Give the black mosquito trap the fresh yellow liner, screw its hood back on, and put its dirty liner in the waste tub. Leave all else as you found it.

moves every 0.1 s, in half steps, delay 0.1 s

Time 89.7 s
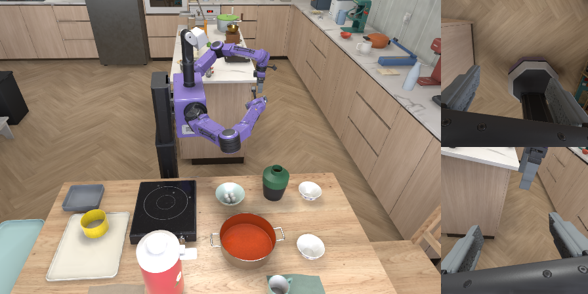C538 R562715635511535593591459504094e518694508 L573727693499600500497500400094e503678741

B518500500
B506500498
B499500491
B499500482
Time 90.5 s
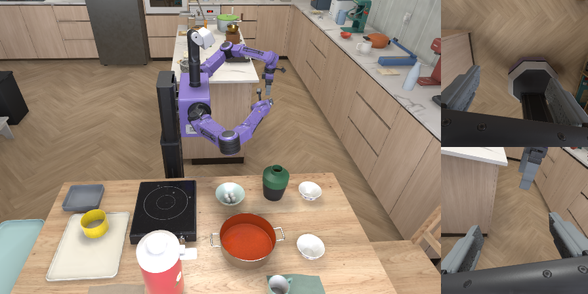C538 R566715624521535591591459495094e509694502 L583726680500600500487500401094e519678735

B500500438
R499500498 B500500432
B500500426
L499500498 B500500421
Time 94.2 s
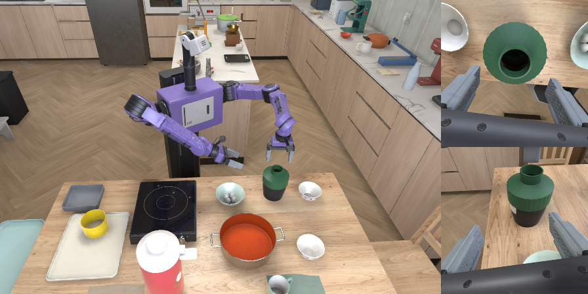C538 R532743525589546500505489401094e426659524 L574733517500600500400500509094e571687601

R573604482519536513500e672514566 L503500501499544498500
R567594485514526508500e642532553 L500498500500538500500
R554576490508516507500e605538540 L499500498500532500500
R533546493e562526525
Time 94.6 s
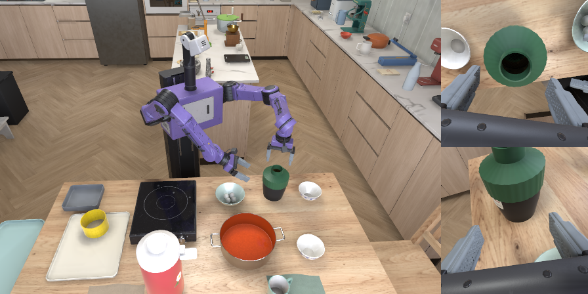C538 R544760522585552488487499401094e451663533 L574733517500600500406500533094e571688600

R515522498
L499498503500502500500
hold
hold
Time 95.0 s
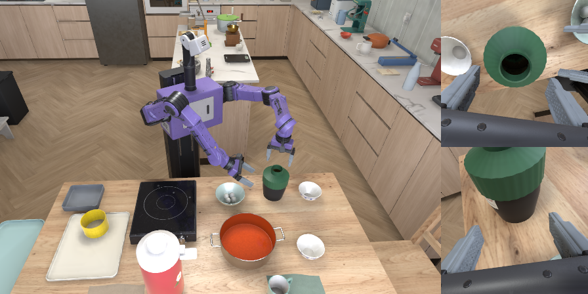C538 R546764522584553487485500401094e455664535 L574733517500600500408500539094e571688601

R517516497 L499514498500510500488
R537532493 L499526498500518500500
R556542489 L496542497500530500500e508532498
R566536486 L499552498500536500500e511540499
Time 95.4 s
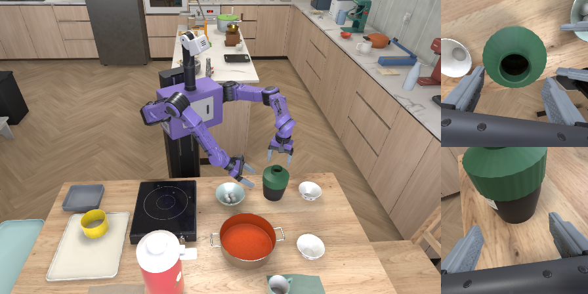C538 R550767521584553487485500401094e459669535 L574735517500600500410500544082e572691601

R562522488 L496556497500540500500e510564494
R552510491 L497554499500540500500e508596493
R534502495e513518502 L497546499500534500500e500606488
Re510508506 L503536501500526500500e494596490
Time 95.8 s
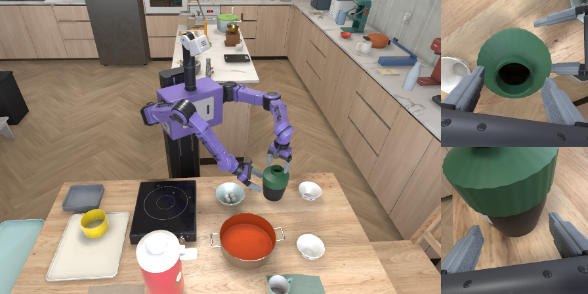C538 R560771519584553487485500401094e464676535 L573744517500600500423500564082e573704599

L504522503e493558492
Le496530497
hold
hold
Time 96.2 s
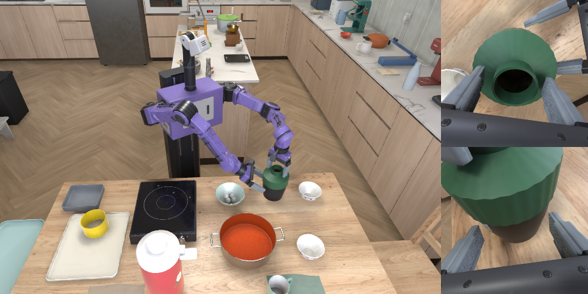C538 R561771519584553487485500401094e464676535 L574748517499600500429500570082e572712599

hold
hold
hold
L500500500500500500460
L500500500500500500460
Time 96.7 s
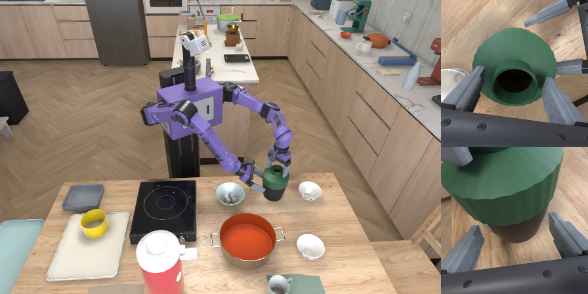C538 R561771519584553487485500401094e464676535 L574748517500600500429500570077e572712599

L500500500500500500460
L500500500499500498490
R504500500 L499504498499500498490
R513500499 L497510499500500500490
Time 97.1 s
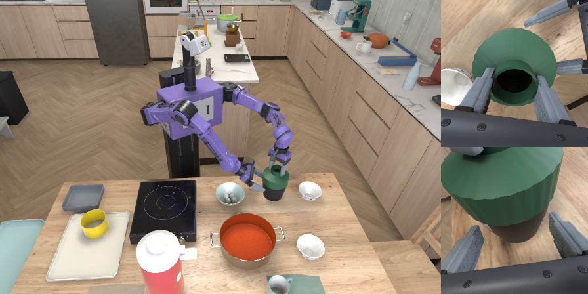C538 R561771519584553487485500401094e464676535 L574748517500600500429500570057e572712599

R520500498 L497516499
R523500496 L496522500
R519502496 L496524500500492500500e500520504
L495524498500478500500
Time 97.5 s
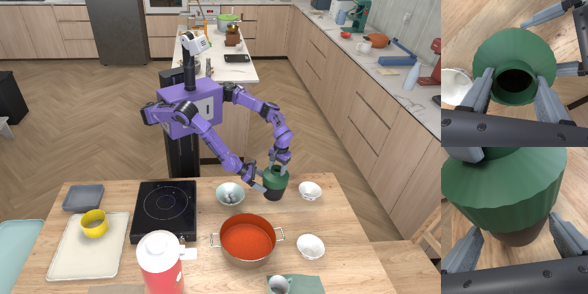C538 R563771519583553487485500401094e465677536 L574748517500600500428500570057e572712599

L495524498501458502500
L495524498502438503500
L495524498502422503500
L493524499500410504500e507496508
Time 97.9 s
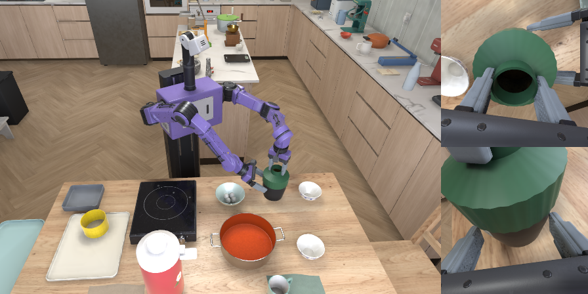C538 R564771519584553488486500401094e465677535 L574748517501600500411501546057e573711599

L493522499500396504500e506496506
R511502496 L493522499500382504500e506494506
R510502497 L495520498500370504500e505488504
L495518498500364504500e505482504
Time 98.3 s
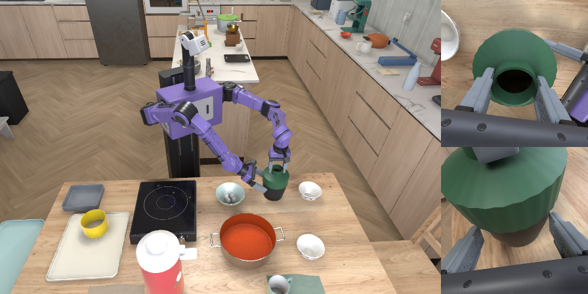C538 R564771519584553488485500401094e465677535 L574748517501600499401501483057e574708600

R507502496e505500504 L494516497500362504500e502480503
Re501502502 L494514497500362504500e502478503
L494512497500362504500e501478506
L494512497498360505500e503480505
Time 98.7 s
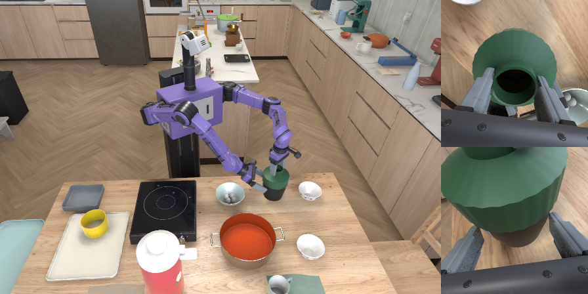C538 R564771519584553487485500401094e465677535 L574748517502600500444501417057e574703600

L494510497498360505500e502478503
L493508495497362504500e500478504
L493508492497362504500e496474497
L494508494497362504500e497476499
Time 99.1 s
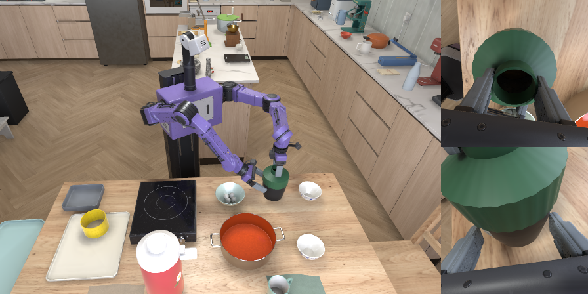C538 R564771519584553487485500401094e465677536 L574748517502600501522501402057e573699600

L494508494497362504500e497474504
L496508493497362504500e497480504
L496508493497362502500e497478504
L496508493497362502500e497478502
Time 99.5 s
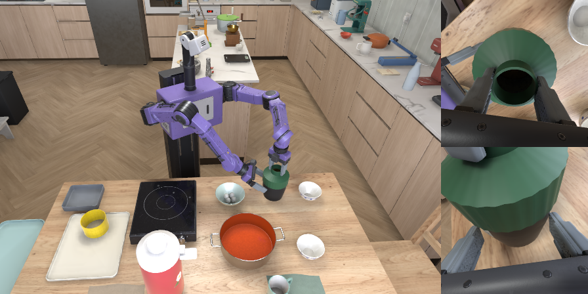C538 R564771519584553487484500401094e465677536 L574748517501600501586500449057e572694600

L497508495497362502500e497474502
L497508495497360502500e495474503
L498508497497360502500e495474503
L498508497497360502500e494474501
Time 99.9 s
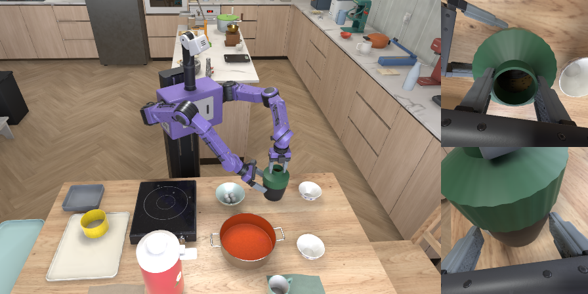C538 R564771518584553486484500401094e465677536 L574748517501600501596499527057e571690600

L498508497499362503500e491476500
L496508497499362503500e490474499
L496508497499362503500e488474500
L496508497498362501500e488472502
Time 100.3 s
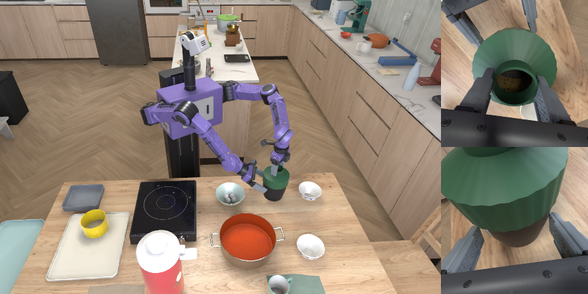C538 R564771518584553486484500401094e465677536 L574748517501600501547499588057e569685600

L496508497498362501500e486474499
L495506498498362501500e486472499
L495508498497362502500
L495508498497362502500
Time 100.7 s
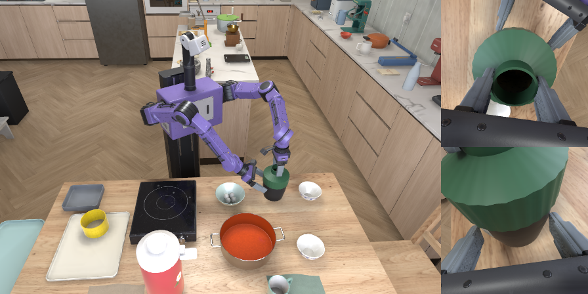C538 R564771518584553487484500401094e465677536 L574747517501600501469499595057e566680599

L495508498497370504500
R506502499 L495508498499384503500e465464490
L492508498499398503500e441452480
L490510499501406502500e402440463
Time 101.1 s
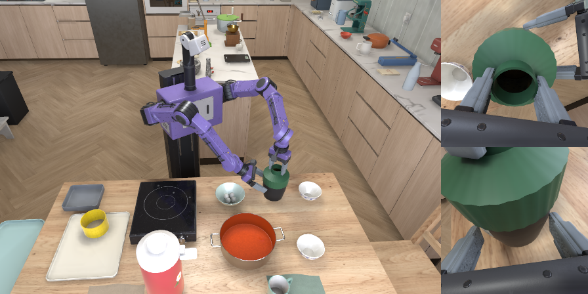C538 R564771518584553487485500401094e465677536 L574747517501600500415500552057e561674598

R502502499 L491510500501410502500e367444446
R496502500 L493502499501426502500e370464449
R485502502 L496494497501454502500
R471502505 L496480497e452494483
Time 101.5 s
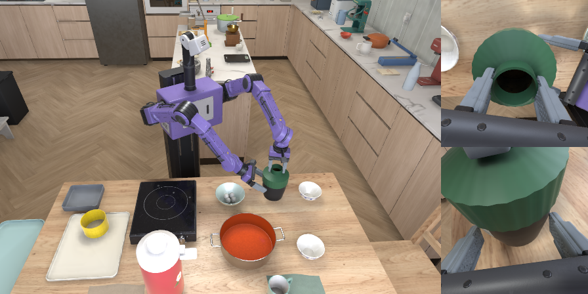C538 R563771519584553487485500401094e465677535 L573747517500600500401500511057e541666590

R456500507 L501464497e475490496
R455498509 L500462500e482488501
L498474501e491492500
hold
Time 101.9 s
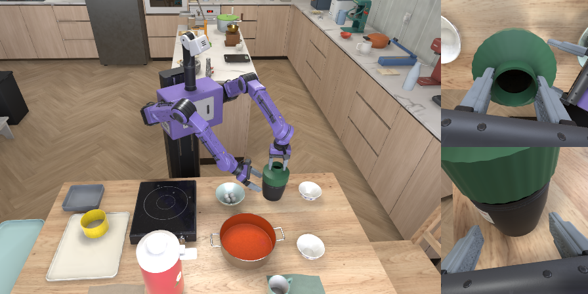C538 R556771520584553487485500401094e462673535 L573741517500600500400500508057e538665590

hold
R500502500
hold
R491486500500500500460 L498482501
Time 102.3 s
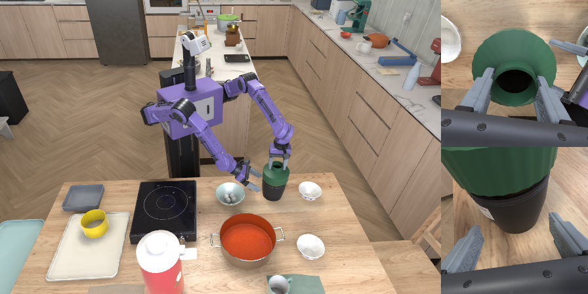C538 R556771520584553487485500401094e462673535 L574742517500600500400500508057e538665590

R479460500500500500460 L501454502e486490503
R475430493500500504460 L520434512500506500500e490484510
R479408479501500511482e451430516 L549432530500514500500
R497400463504500519500e448440509 L578450550500522500500
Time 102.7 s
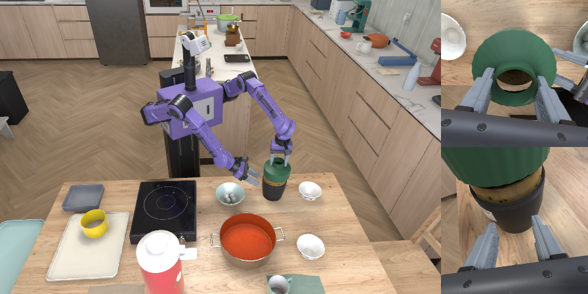C538 R552762519583555487485500401036e457665536 L576733519500600500401500511057e537662591

R520400445505500525500 L601472562500526500500
R544412436504500528500 L613488567500528500500
R565426432502502524500 L613494567500528500500
R572448444503502517500 L612496565500528500500
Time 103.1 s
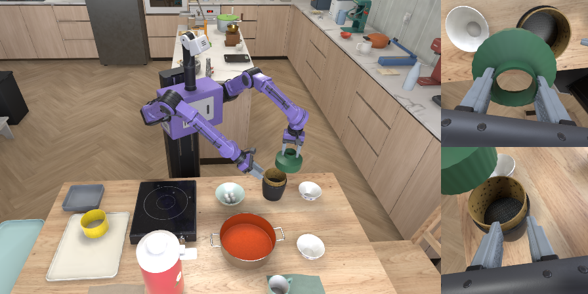C538 R558746509574567488485500401036e448665530 L594729529500600500404500527057e546661597

R571470463 L612496568500528500500
R556488485502500503500 L603496566500526500500
R534498495 L586496555499522498500
R513500499500500500500 L558496538501516497500
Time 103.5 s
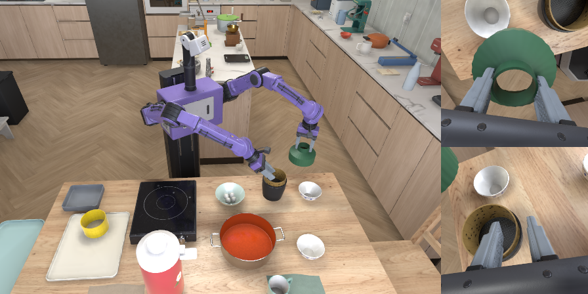C538 R569743504571570489484500401036e453673526 L612728540499600500409499542057e556663602

L529496518
hold
hold
L500500500
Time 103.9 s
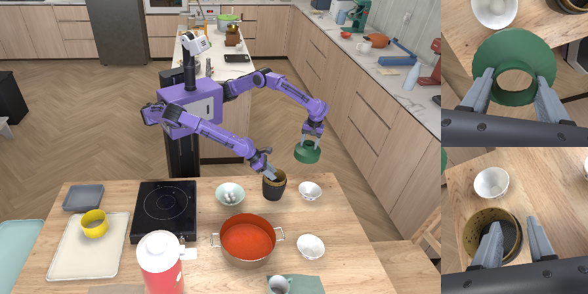C538 R569742504571570489484500401036e453674526 L615728543500600500411500545057e558664603

hold
R506510499
R519530496
R528548496
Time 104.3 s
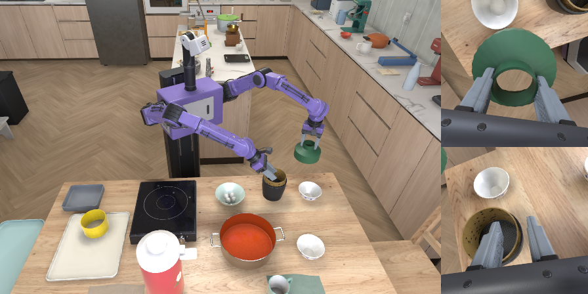C538 R570744504571570489484500401036e454675526 L615728543500600500411500545057e558664603

R529558498
R520556498
R509550500
R502538499
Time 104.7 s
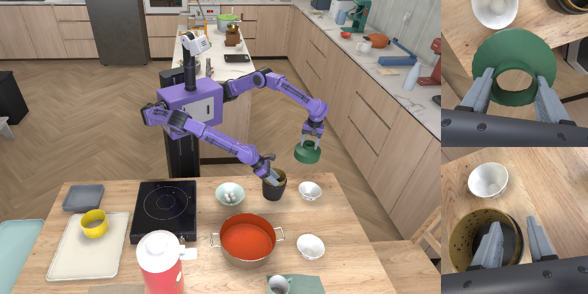C538 R574754504571570489484500401036e459683526 L616728543500600500411500545057e558664603

hold
hold
hold
hold
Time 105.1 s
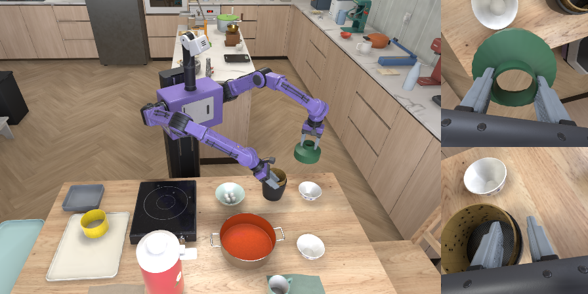C538 R574756503571570489484500401036e460684526 L616728543500600500411500545057e558664603

R498500501500500500464
hold
hold
hold
hold
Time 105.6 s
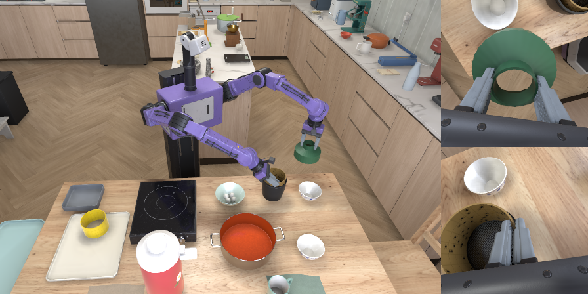C538 R574756503571570489484500401007e460684526 L616728543500600500411500545057e558664603

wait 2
Re495510491
Re487520482
Re483532473
R500500500500500500500e481542470
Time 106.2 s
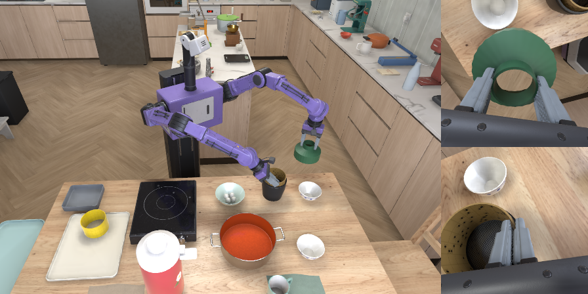C538 R574756504571570489484500401007e458687524 L616728543500600500411500545057e558664603

R500500500e479546471
Re480550472
Re482550476
R500496500e484550479
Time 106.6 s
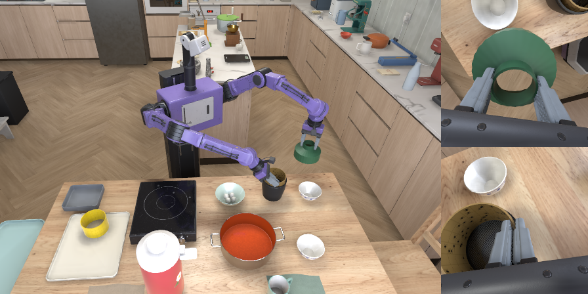C538 R574756504571570489484500401007e455695519 L616728543500600500411500545057e558664603

R500470500
R499436498
R491404496500502500500
R476392490500504500500
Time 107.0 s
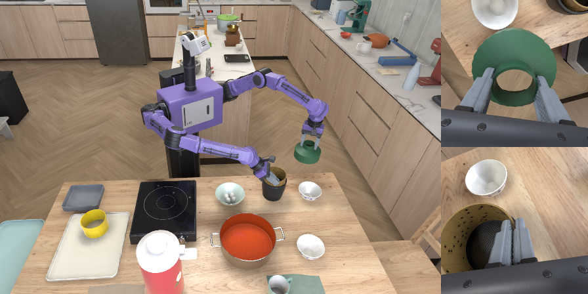C538 R574750503571570489484500401007e452695517 L616728542500600500411500545057e558664603

R441414476500512500500
R403452463500518500500
R375484449501524502500
R366498445501526502500
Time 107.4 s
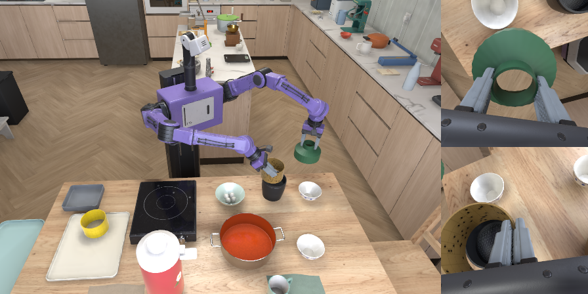C538 R563737499570569483477499403007e439685513 L616728543500600500411500545057e558664603

R363502444501528502500
R363504444501528502500
R361502445501528502500
R361502445501528502500
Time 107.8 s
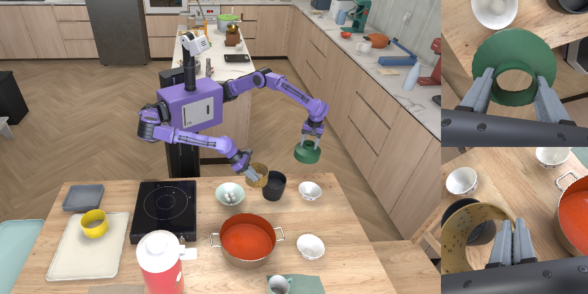C538 R540737489566570472462499408007e419680511 L616728543500600500411500545057e558664603

R361502445501528502500
R363504444499528503500
R363504444499526503500
R361504445499526503500
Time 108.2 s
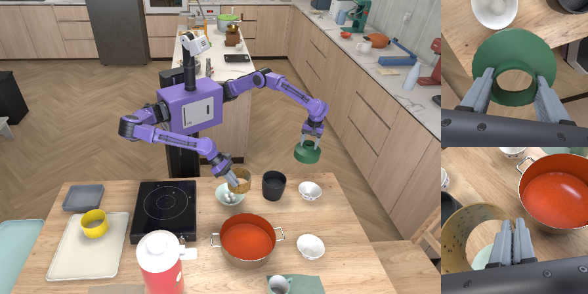C538 R517737480560570462448499415007e400680512 L615728543500600500411500545057e558664603

R361502445501528502500
R361502445501528502500
R361502445500528500500
R361504445500528500500
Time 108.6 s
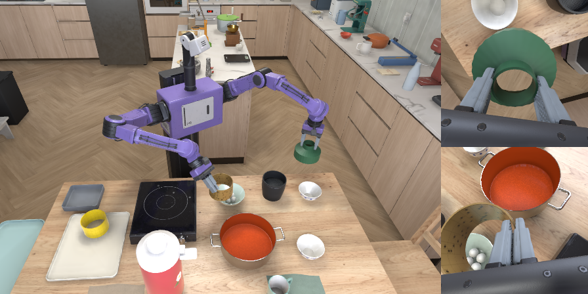C538 R494737470554570453435499424007e382684517 L615728543500600500411500545057e558664603

R361504445500528500500
R361504445501528502500
R361502445501528502500
R360502446499528503500
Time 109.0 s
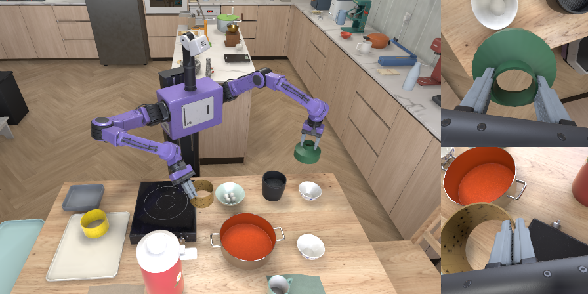C538 R471737461546570445424499435007e366694525 L615728543500600500411500545057e558664603

R360502446499528503500
R360504446499528503500
R359502444501528502500
R359504444501528502500
